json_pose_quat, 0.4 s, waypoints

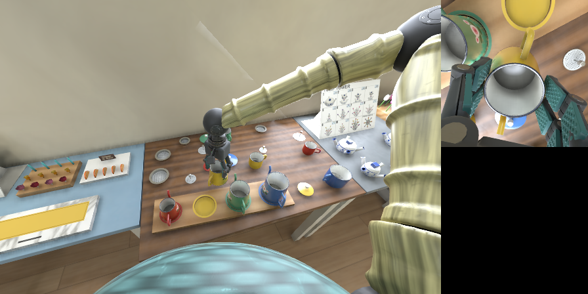R 553 -6 944, 0 -1 -100, 57 82 -1, 69. Base. Camera 131 -3 1489, 70 -2 -71, -3 -100 0
{"arm": {"position": [0.553, -0.006, 0.944], "rotation": [0.002, 0.300, 0.954, -0.003], "gripper": 0.069}, "base": [0.000, 0.000, 0.000]}

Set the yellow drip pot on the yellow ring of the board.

{"arm": {"position": [0.487, 0.030, 0.923], "rotation": [0.000, 0.076, 0.997, -0.001], "gripper": 0.059}}
